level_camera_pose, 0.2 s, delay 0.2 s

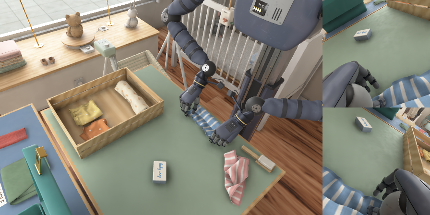R 164 786 716, 8 99 -12, -82 0 -57, 11, tips 15 28 125, 15 65 125, 6 43 74, -10 40 66, -22 39 60. L 260 786 571, -13 98 17, 80 0 60, 11, tips 15 -28 124, 15 -65 125, 6 -43 74, -9 -40 66, -21 -39 60. Base. Camera 1604, 2 72 69, 100 -3 0
R541696429508599488418500443011t500500500i500500500m500500500r500500500l500500500 L565697393487598517580500560011t500500500i500500500m500500500r500500500l500500500 B500500500

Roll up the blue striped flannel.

R541697429508599488418500443011t500501500r500500499l500500499 Lm500500501
